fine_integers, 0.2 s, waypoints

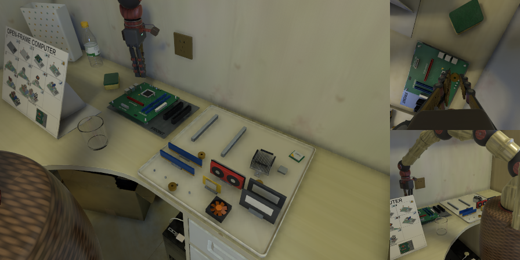R 787 60 889, -2 -1 -100, 99 11 -2, 22. Base. Camera -2 -407 1379, 70 21 -68, 29 -96 0
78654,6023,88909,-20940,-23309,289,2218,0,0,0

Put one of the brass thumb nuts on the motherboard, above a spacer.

81167,8557,87674,-19366,-24696,98,1779,49,-93,1
